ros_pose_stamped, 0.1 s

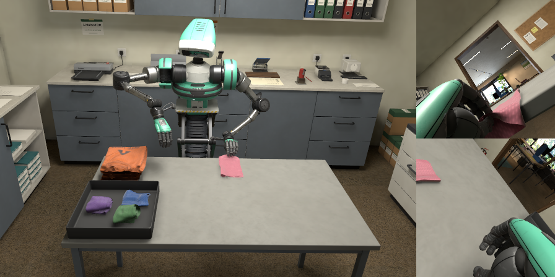R 543 -170 148, 1 0 -100, 88 48 1, 26, tips 15 27 124, 21 67 125, 4 68 125, -13 68 122, -27 70 110. L 420 186 10, 85 1 -53, -53 -1 -85, 0, tips 16 -44 121, 21 -58 124, 4 -57 124, -12 -57 122, -27 -58 109. Base. Camera 2249 -38 1012, -90 5 -44, 4 100 3
right_pose: {position: {x: 0.5431, y: -0.1700, z: 0.1480}, orientation: {x: 0.508, y: 0.861, z: 0.002, w: 0.002}}
right_gripper: {position: 0.0259}
right_thumb: {thumb_x: 0.0150, thumb_y: 0.0265, thumb_z: 0.1242}
right_index: {index_x: 0.0212, index_y: 0.0672, index_z: 0.1253}
right_middle: {middle_x: 0.0041, middle_y: 0.0675, middle_z: 0.1253}
right_ring: {ring_x: -0.0127, ring_y: 0.0683, ring_z: 0.1219}
right_little: {little_x: -0.0271, little_y: 0.0698, little_z: 0.1096}
left_pose: {position: {x: 0.4205, y: 0.1860, z: 0.0103}, orientation: {x: -0.624, y: 0.614, z: -0.342, w: 0.342}}
left_gripper: {position: 0.0000}
left_thumb: {thumb_x: 0.0163, thumb_y: -0.0438, thumb_z: 0.1210}
left_index: {index_x: 0.0205, index_y: -0.0578, index_z: 0.1241}
left_middle: {middle_x: 0.0040, middle_y: -0.0570, middle_z: 0.1237}
left_ring: {ring_x: -0.0121, ring_y: -0.0567, ring_z: 0.1219}
left_little: {little_x: -0.0273, little_y: -0.0584, little_z: 0.1092}
base: {forward: 0.0000, left: 0.0000, turn_left: 0.000}

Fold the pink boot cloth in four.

right_pose: {position: {x: 0.5432, y: -0.1700, z: 0.1479}, orientation: {x: 0.508, y: 0.861, z: 0.002, w: 0.002}}
right_gripper: {position: 0.0258}
right_thumb: {thumb_x: 0.0153, thumb_y: 0.0266, thumb_z: 0.1239}
right_index: {index_x: 0.0211, index_y: 0.0673, index_z: 0.1253}
right_middle: {middle_x: 0.0040, middle_y: 0.0670, middle_z: 0.1251}
right_ring: {ring_x: -0.0127, ring_y: 0.0682, ring_z: 0.1219}
right_little: {little_x: -0.0270, little_y: 0.0697, little_z: 0.1096}
left_pose: {position: {x: 0.4182, y: 0.1859, z: 0.0115}, orientation: {x: -0.624, y: 0.612, z: -0.344, w: 0.343}}
left_thumb: {thumb_x: 0.0158, thumb_y: -0.0428, thumb_z: 0.1210}
left_index: {index_x: 0.0210, index_y: -0.0563, index_z: 0.1236}
left_middle: {middle_x: 0.0040, middle_y: -0.0575, middle_z: 0.1240}
left_ring: {ring_x: -0.0121, ring_y: -0.0572, ring_z: 0.1219}
left_little: {little_x: -0.0278, little_y: -0.0599, little_z: 0.1092}
base: {forward: -0.0001, left: 0.0000, turn_left: 0.000}
